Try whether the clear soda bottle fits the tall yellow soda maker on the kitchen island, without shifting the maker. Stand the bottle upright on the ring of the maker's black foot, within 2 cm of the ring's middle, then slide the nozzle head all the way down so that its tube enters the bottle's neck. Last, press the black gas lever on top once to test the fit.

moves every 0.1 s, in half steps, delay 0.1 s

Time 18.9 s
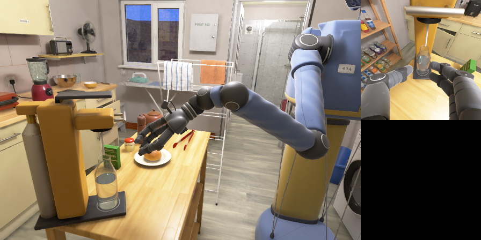C520 R475578413422559480475500597036t500471676i515529678m485529678e634587440

R504390501t500507498i500495499m500495499
R502390501499500502500t500501500i500498500m500498500
R499394502t500505498i500496499m500496499
R482410498t500497501i500500501m500500501e472416462
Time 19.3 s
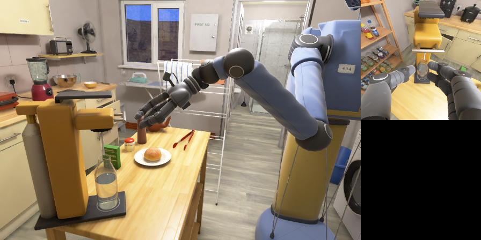C520 R475556413421558480476500597028t500475676i515525678m485525678e628572433

R461432492e471416466
R452464487e464446487
R451492489i500501500m500501500
R461502492
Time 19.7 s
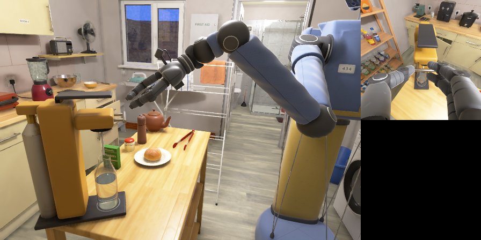C520 R466545411421559480476500597030t500473676i515525678m485525678e621559429

R477500495
R492496498
hold
hold
